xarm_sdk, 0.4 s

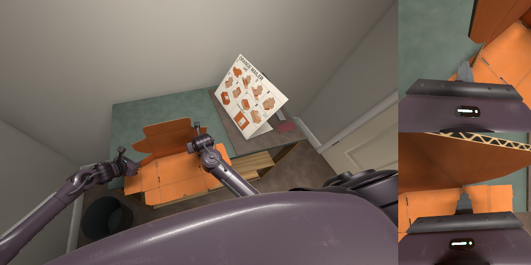R 484 -110 88, 43 0 -90, 0 -100 0, 0. L 509 178 50, 47 -47 -75, -71 -71 0, 0. Base. Head -16 56. Camera 121 -18 782, 54 -15 -83, -27 -96 0
right.set_servo_cartesian([484.4, -110.0, 88.1, -179.8, -25.3, 0.2])
right.set_gripper_position(0)
left.set_servo_cartesian([508.9, 178.2, 50.2, -179.9, -41.7, -45.1])
left.set_gripper_position(0)
base.move(0.0, 0.0, 0.0)
head.move(-15.9, 56.1)

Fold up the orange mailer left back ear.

right.set_servo_cartesian([483.2, -109.3, 80.6, -179.8, -24.7, 0.3])
left.set_servo_cartesian([475.8, 154.3, 50.0, -180.2, -34.5, -34.6])
base.move(0.1, 0.0, 0.0)
